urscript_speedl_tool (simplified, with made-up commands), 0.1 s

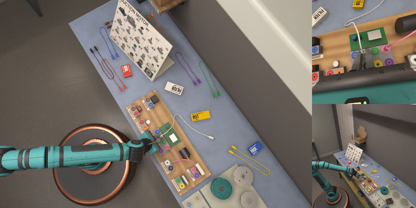R 9 1208 96, 53 78 34, 54 0 -84, 11. Base. Camera 1268, -1 97 23, 100 1 0

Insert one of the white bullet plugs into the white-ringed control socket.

speedl(in_tool([-0.019, 0.004, 0.021, 0.00, 0.00, 0.00]), a=5)
rq_move(255)
set_base([0.000, 0.000, 0.00])
